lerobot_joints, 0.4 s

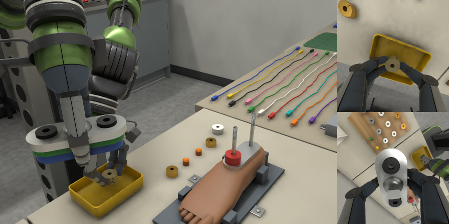R joints 10 9 103 -13 -77 -160, 557 -328 248, -4 2 -100, -86 51 5, 30, tips 0 -24 145, 12 23 145, -12 23 146. L joints -48 19 55 25 -42 138, 411 -196 44, -1 3 -100, 24 -97 -4, 23, tips 0 21 145, 12 -19 146, -12 -19 146. Torso joints 843. Base. Camera 865 -500 464, -60 65 -47, 75 66 -4
{"right_j1.pos": 9.9, "right_j2.pos": 9.3, "right_j3.pos": 103.0, "right_j4.pos": -13.1, "right_j5.pos": -77.1, "right_j6.pos": -160.2, "right_grip.pos": 24, "right_thumb_x.pos": 0.0, "right_thumb_y.pos": -23.9, "right_thumb_z.pos": 144.6, "right_index_x.pos": 11.5, "right_index_y.pos": 23.1, "right_index_z.pos": 145.5, "right_middle_x.pos": -11.5, "right_middle_y.pos": 23.1, "right_middle_z.pos": 145.8, "left_j1.pos": -48.5, "left_j2.pos": 18.8, "left_j3.pos": 55.0, "left_j4.pos": 25.4, "left_j5.pos": -42.0, "left_j6.pos": 138.3, "left_grip.pos": 18, "left_thumb_x.pos": 0.0, "left_thumb_y.pos": 21.0, "left_thumb_z.pos": 144.8, "left_index_x.pos": 11.5, "left_index_y.pos": -18.9, "left_index_z.pos": 146.3, "left_middle_x.pos": -11.5, "left_middle_y.pos": -18.6, "left_middle_z.pos": 145.8, "t1.pos": 843.1, "forward.pos": 0.0, "left.pos": 0.0, "turn_left.pos": 0.0}

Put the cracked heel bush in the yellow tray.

{"right_j1.pos": 9.8, "right_j2.pos": 9.3, "right_j3.pos": 103.3, "right_j4.pos": -13.1, "right_j5.pos": -77.3, "right_j6.pos": -160.2, "right_grip.pos": 12, "right_thumb_x.pos": 0.0, "right_thumb_y.pos": -1.4, "right_thumb_z.pos": 136.3, "right_index_x.pos": 11.5, "right_index_y.pos": 2.6, "right_index_z.pos": 137.8, "right_middle_x.pos": -11.5, "right_middle_y.pos": 2.6, "right_middle_z.pos": 138.9, "left_j1.pos": -48.9, "left_j2.pos": 21.2, "left_j3.pos": 47.8, "left_j4.pos": 27.6, "left_j5.pos": -37.1, "left_j6.pos": 135.4, "left_grip.pos": 6, "left_thumb_x.pos": 0.0, "left_thumb_y.pos": 13.0, "left_thumb_z.pos": 142.8, "left_index_x.pos": 11.5, "left_index_y.pos": -11.1, "left_index_z.pos": 143.5, "left_middle_x.pos": -11.5, "left_middle_y.pos": -13.6, "left_middle_z.pos": 143.9, "t1.pos": 843.2, "forward.pos": 0.0, "left.pos": -0.1, "turn_left.pos": 0.0}
